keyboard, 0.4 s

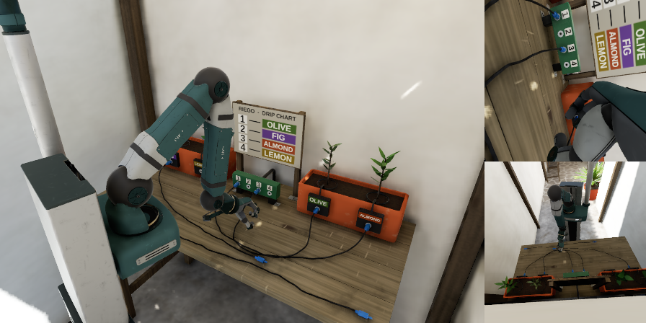R 39 746 958, 57 82 -9, 33 -13 93, 15, tips 17 26 106, 17 68 108, 6 43 74. Base. Camera 847, -1 46 89, 100 1 0

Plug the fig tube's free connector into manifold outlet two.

> d23 f38 s74 k8 e2 l7
